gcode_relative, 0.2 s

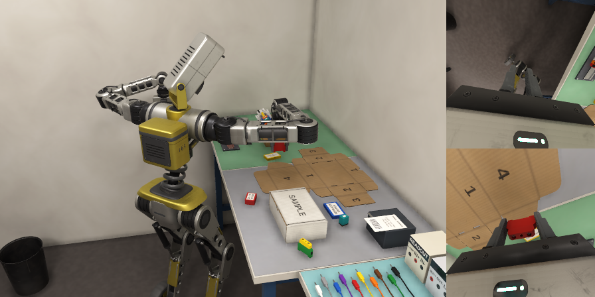R 363 -309 112, 0 0 -100, -52 85 0, 55. L 310 303 175, 0 0 -100, 55 -84 0, 21. Base. Camera -1124 -938 896, 76 48 -44, 52 -86 -4

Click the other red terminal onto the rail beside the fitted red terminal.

T1 G91 G1 X19.1 Y52.3 Z-0.3 A0.0 B0.0 C1.4 S44.8
